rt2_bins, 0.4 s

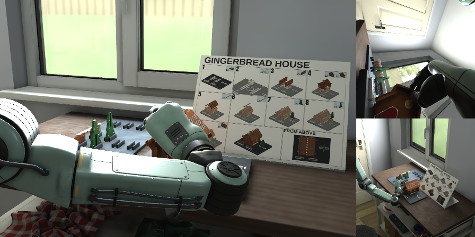R 510 -266 124, 92 31 -24, -3 67 74, 4, tips 19 44 148, 30 67 150, 8 68 150, -13 52 68. Base. Camera -195 -501 351, 93 27 -26, 28 -96 2

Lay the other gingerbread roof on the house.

0 128 128 128 128 128 128 229 128 125 128 128 132 128 128 131 128 128 128 129 128 128 128
